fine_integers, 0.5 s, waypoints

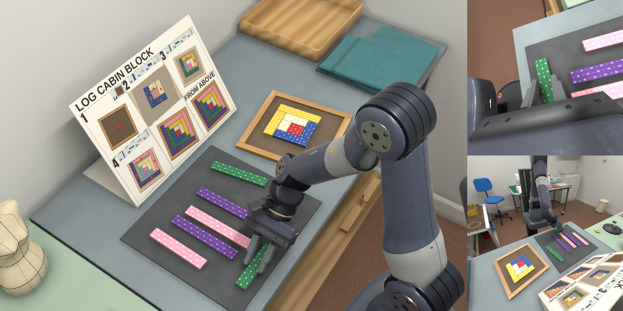R 377 104 31, -4 64 -77, 100 9 2, 26. Base. Camera 9 586 1083, 43 -49 -75, -76 -64 -2
37724,10413,3108,-17251,-18997,-6460,2603,0,0,0

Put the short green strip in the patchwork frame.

39015,8289,5173,-19567,-17899,-7726,3,0,1,1
